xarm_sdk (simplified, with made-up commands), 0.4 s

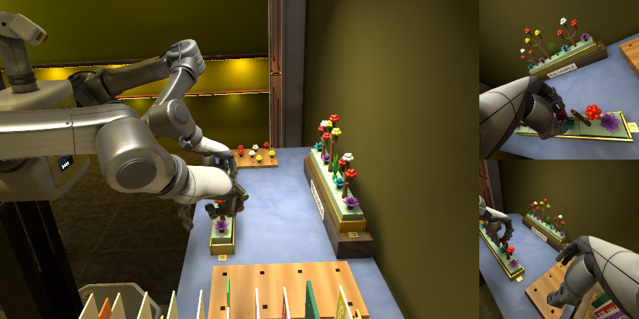R 569 -387 230, -6 33 -94, 91 40 8, 69, tips 12 9 134, 26 93 136, 7 93 135, -11 43 71. L 567 -103 136, -2 1 -100, -90 -45 1, 26, tips 15 -30 134, 26 -71 135, 7 -72 135, -11 -46 64. Base. Camera 640 -918 586, -2 91 -42, 100 0 -5
right.set_servo_cartesian([568.9, -386.6, 229.6, 175.3, -19.1, 115.0])
right.set_gripper_position(562)
right.move_thumb(11.7, 8.6, 134.1)
right.move_index(25.8, 93.2, 136.0)
right.move_middle(6.7, 93.5, 135.4)
right.move_ring(-11.0, 43.2, 71.2)
left.set_servo_cartesian([566.9, -102.5, 135.5, 179.4, 0.8, -63.6])
left.set_gripper_position(211)
left.move_thumb(15.1, -29.6, 134.5)
left.move_index(25.7, -71.4, 134.7)
left.move_middle(7.2, -71.8, 135.0)
left.move_ring(-10.8, -45.5, 63.7)
base.move(0.0, 0.0, 0.0)

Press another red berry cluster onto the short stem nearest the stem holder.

right.set_servo_cartesian([568.8, -386.6, 229.6, 175.3, -19.1, 115.0])
right.set_gripper_position(563)
right.move_thumb(11.3, 8.5, 134.1)
right.move_index(25.8, 93.3, 136.0)
right.move_middle(6.7, 93.4, 135.4)
right.move_ring(-11.1, 44.0, 70.7)
left.set_servo_cartesian([569.6, -100.4, 146.6, 179.8, -0.1, -60.4])
left.set_gripper_position(206)
left.move_thumb(15.3, -29.4, 134.5)
left.move_index(25.7, -70.8, 135.8)
left.move_ring(-10.8, -43.7, 70.1)
base.move(-0.1, 0.1, 0.0)
